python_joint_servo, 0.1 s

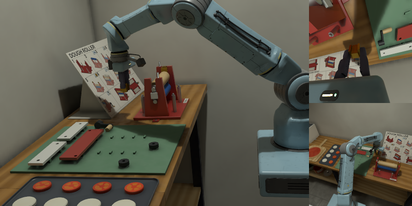R joints -18 44 -47 76 7 86 -46, 643 -77 146, 1 0 -100, 16 99 0, 24. Torso joints 497. Base. Camera 189 1203 469, 25 -93 -29, -97 -23 -11
arm.servo_j([-0.314, 0.769, -0.823, 1.333, 0.124, 1.509, -0.805])
arm.gripper.move(0.024)
torso.move(0.497)
base.move(0.000, 0.000, 0.000)

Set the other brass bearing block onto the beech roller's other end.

arm.servo_j([-0.335, 0.644, -0.825, 1.419, 0.032, 1.523, -0.893])
arm.gripper.move(0.016)
